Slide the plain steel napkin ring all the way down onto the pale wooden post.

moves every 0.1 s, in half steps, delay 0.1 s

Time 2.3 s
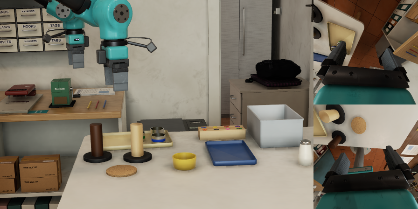C512 R469562602499600500528500404094 L426561716501600500472500596094

hold
L506504499500496502500
L515508497498488508500
L528516491495476515500
L544524486492462521495
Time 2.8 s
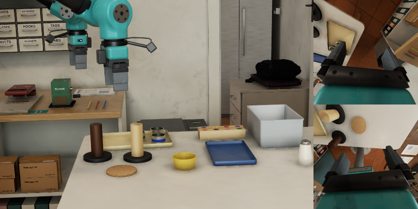C512 R469562602499600500528500404094 L429563715495600498463500593094

L556532483487452524500
L563536482483448525495
L567536481481448525500
L569536479479448524494
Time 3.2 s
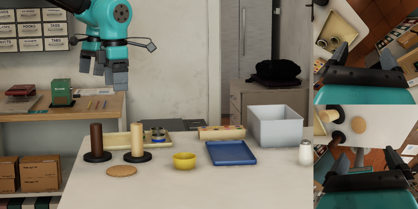C512 R469562602499600500528500404094 L441569712482597484434500576084

L572538478476448520500
L574540476474446517495
L578542477473446515500
L584544476469446512495
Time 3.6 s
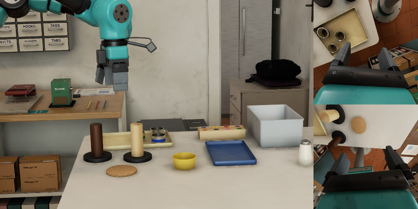C512 R469562602500600500528500404094 L457577707479588458410500544073

L586546477468446508500
L588548477471448504500
L592552478471450502500
L592556478471454500500
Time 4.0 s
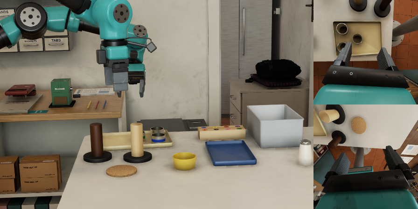C512 R469562602500600500528500404094 L476587702496575434400500506068

L583556482476460497500
L575556484480464496500
L557552489485472495500
L536542495491482496500
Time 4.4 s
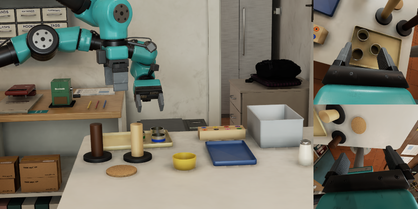C512 R469562602499600500528500404094 L493599698517563424403499478068

L516522499496490497500
L504510499
hold
L500500500
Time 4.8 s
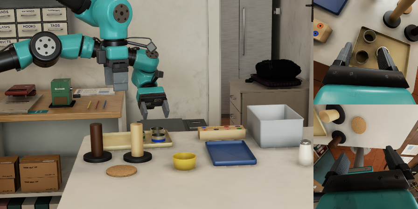C512 R469562602499600500528500404094 L496604698522560423404500472068

hold
hold
L504514501500500500490
L505530503
L504544503
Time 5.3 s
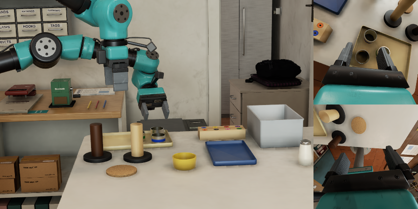C512 R469562602499600500528500404094 L497606698522560423404500472060

L502546502
L502542502
L500532500
L500516500
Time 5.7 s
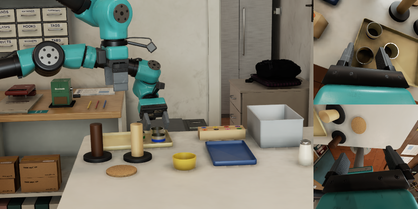C512 R469562602499600500528500404094 L497615698522560423404500472058

L500506500
hold
L500500500500500500480
hold
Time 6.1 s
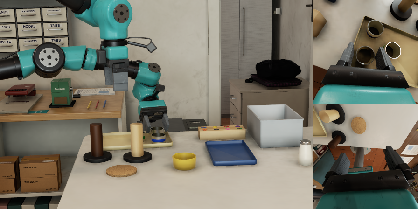C512 R469562602499600500528500404094 L497616698522560423404500472056

hold
hold
hold
hold
L500484500
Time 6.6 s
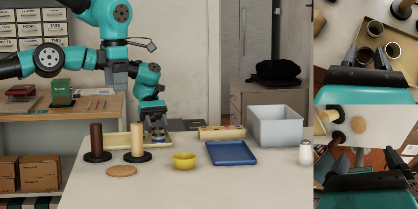C512 R469562602499600500528500404094 L497616698522560423404500472047

L500466500
L499440496
L498420491
L494406480
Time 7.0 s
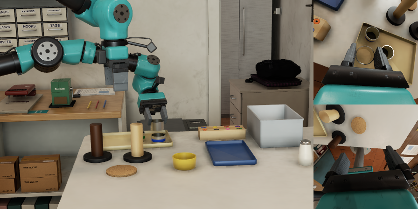C512 R469562602499600500528500404094 L497607698522560423404500472047

L489406465
L484416446
L480430429
L474450415
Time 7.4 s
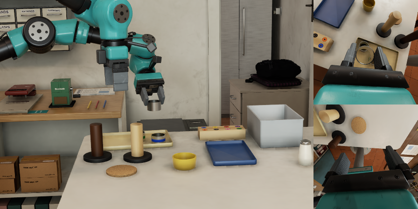C512 R469562602499600500528500404094 L494586686522560423404500472047

L471468409
L469482402
L471492402
L469498400
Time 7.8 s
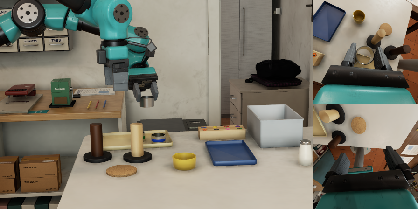C512 R469562602499600500528500404094 L488582668522560423404500472047

L471500402
L472502407
L474504415
L481512441
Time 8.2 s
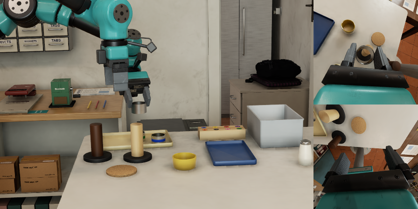C512 R469562602499600500528500404094 L482582647522560423404500472047

L488516467
L496512487
L499504496
hold
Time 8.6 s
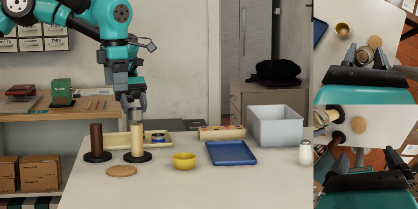C512 R469562602499600500528500404094 L480585640522560423404500472047

hold
hold
L504508501
L505516503
L504522503
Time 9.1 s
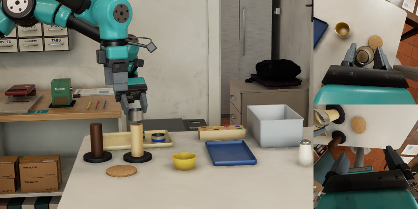C512 R469562602499600500528500404094 L481587640522560423404500472047

L502522502
L500528500
L500534500
L500546500
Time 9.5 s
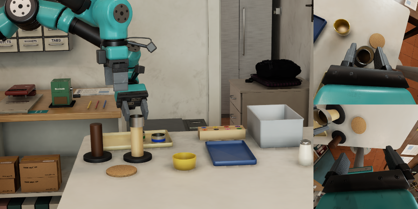C512 R469562602499600500528500404094 L481593640522560423404500472047

L500556500
L498564500
L500564500
L500560502
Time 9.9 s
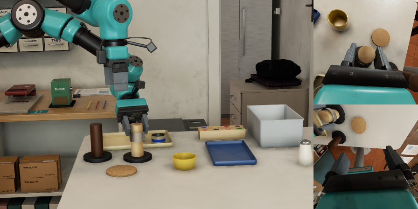C512 R469562602499600500528500404094 L481604640522560423404500472047

L500548500
L500534500
L500524500
hold
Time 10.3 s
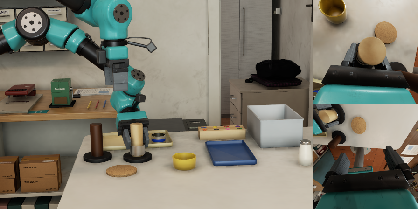C512 R469562602499600500528500404094 L481614640522560423404500472047

L500504500
hold
hold
L500502500500500500512
hold
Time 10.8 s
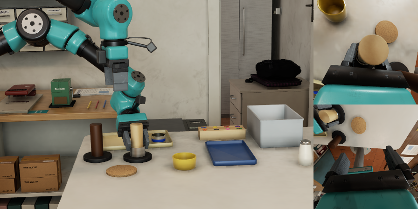C512 R469562602499600500528500404094 L481614640522560423404500472049

hold
hold
L500492502
L498480508
L494462519500500500512
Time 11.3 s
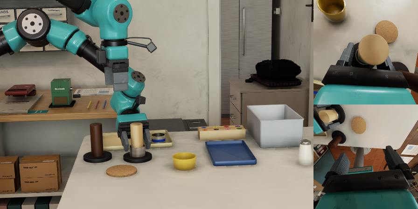C512 R469562602499600500528500404094 L481613641522560423404500472059

L492442531
L490426539500500500517
L487420544
L486420548500500500512
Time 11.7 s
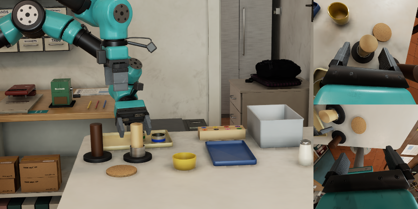C512 R469562602499600500528500404094 L479600648522560423404500472081

L487426546
L490438539500500500504
L493456527
L495476515
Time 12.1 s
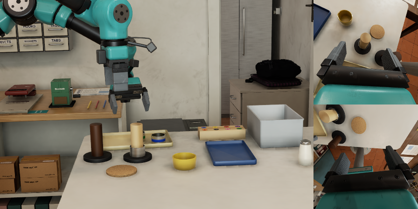C512 R469562602499600500528500404094 L476586656523560423404500472094

hold
hold
hold
hold
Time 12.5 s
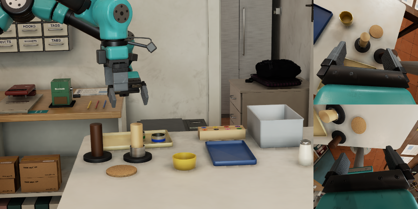C512 R469562602499600500528500404094 L476583658523560423404500472094

hold
hold
hold
hold
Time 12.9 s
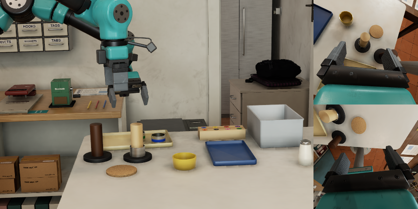C512 R469562602499600500528500404094 L476583658523560423404500472094

hold
hold
hold
hold
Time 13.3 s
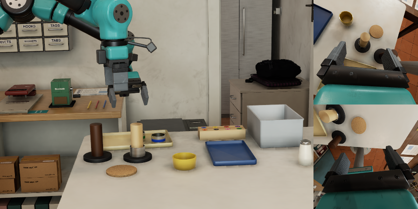C512 R469562602499600500528500404094 L476583658523560423404500472094

done
